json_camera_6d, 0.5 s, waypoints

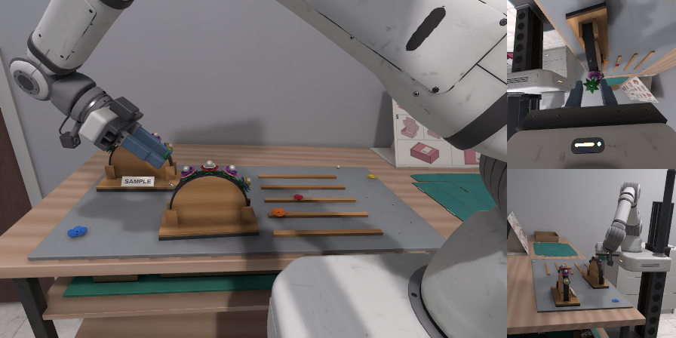R -171 -23 514, 76 60 26, 1 -41 91, 33. Base. Camera 367, 5 -91 -41
{"arm": {"position": [-0.171, -0.023, 0.514], "rotation": [-0.651, 0.689, 0.319, 0.012, -0.411, 0.912], "gripper": 0.033}, "base": [0.000, 0.000, 0.000]}

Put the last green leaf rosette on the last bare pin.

{"arm": {"position": [-0.193, 0.009, 0.524], "rotation": [-0.586, 0.768, 0.259, -0.072, -0.367, 0.927], "gripper": 0.032}, "base": [0.000, 0.000, 0.000]}
